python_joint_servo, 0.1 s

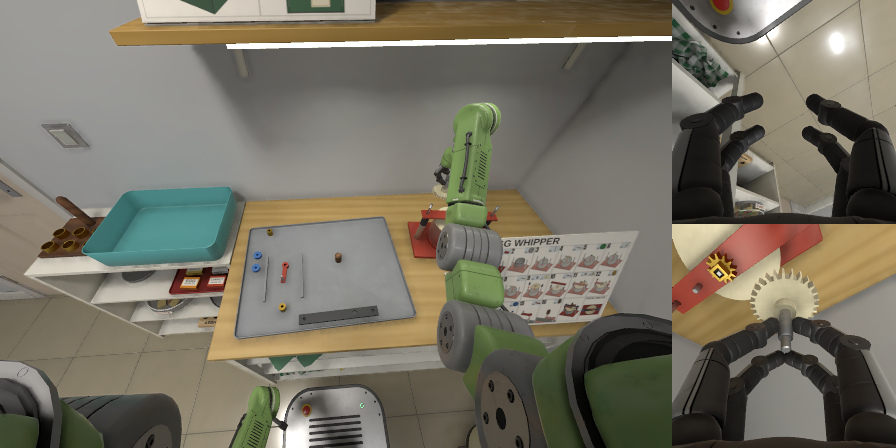R joints 18 40 36 45 36 -124 -31, 690 -425 1116, 29 -23 -93, 59 81 -1, 9, tips 19 -11 146, 18 14 147, -18 7 145, -18 -6 145. L joints -2 -18 -12 73 146 58 147, 130 255 546, -9 24 -97, -83 51 21, 40, tips 18 28 147, 18 -28 147, -18 -28 147, -18 28 147. Torso joints 776. Base. Camera 109 -6 1618, 64 -4 -77, -7 -100 0
right.servo_j([0.308, 0.697, 0.621, 0.787, 0.626, -2.167, -0.545])
right.gripper.move(0.009)
right.move_thumb(0.019, -0.011, 0.146)
right.move_index(0.018, 0.014, 0.147)
right.move_middle(-0.018, 0.007, 0.145)
right.move_ring(-0.018, -0.006, 0.145)
left.servo_j([-0.033, -0.317, -0.213, 1.267, 2.556, 1.012, 2.559])
left.gripper.move(0.040)
left.move_thumb(0.018, 0.028, 0.147)
left.move_index(0.018, -0.028, 0.147)
left.move_middle(-0.018, -0.028, 0.147)
left.move_ring(-0.018, 0.028, 0.147)
torso.move(0.776)
base.move(0.000, 0.000, 0.000)

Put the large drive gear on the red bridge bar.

right.servo_j([0.399, 0.697, 0.636, 0.785, 0.651, -2.173, -0.586])
right.gripper.move(0.000)
right.move_thumb(0.019, -0.004, 0.143)
right.move_index(0.018, 0.005, 0.142)
right.move_middle(-0.018, 0.002, 0.143)
right.move_ring(-0.018, -0.003, 0.142)
